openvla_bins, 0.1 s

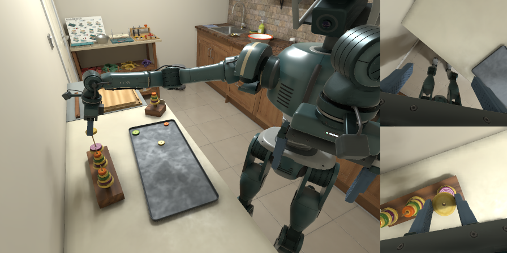R -404 12 869, -26 84 47, -34 -53 77, 41. L 211 87 375, 0 82 57, -80 -35 49, 110. Base. Camera 690, 0 -82 -57

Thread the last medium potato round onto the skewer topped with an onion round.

128 128 128 128 128 128 91 128 128 128 128 128 128 255 128 128 128
